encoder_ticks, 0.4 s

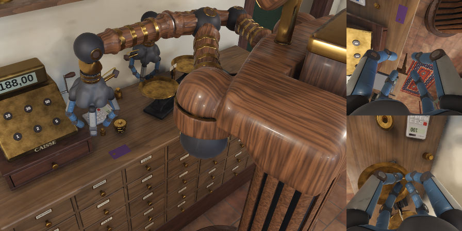R joints 40 88 -84 112 79 -92 120, 685 -123 205, 21 0 -98, 63 -76 13, 18, tips 0 -19 178, 18 0 178, 0 18 178, -20 0 178. L joints -58 103 74 138 -104 -89 -29, 482 302 298, 12 2 -99, -60 -79 -9, 59, tips 0 40 179, 39 0 179, 0 -39 179, -39 0 178. Torso joints 369. Base. Camera -232 742 973, 50 -60 -62, -75 -66 2
2505,3052,1095,3317,2944,1000,3415,18,0,-19,178,18,0,178,0,18,178,-20,0,178,1391,3216,2886,3613,868,1034,1716,59,0,40,179,39,0,179,0,-39,179,-39,0,178,369,0,0,2048

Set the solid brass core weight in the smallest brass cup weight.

2370,3027,1073,3218,2985,988,3435,3,0,-17,177,13,0,176,0,14,176,-17,0,177,1390,3218,2883,3613,865,1033,1717,59,0,40,179,39,0,179,0,-39,179,-38,0,178,367,0,0,2048
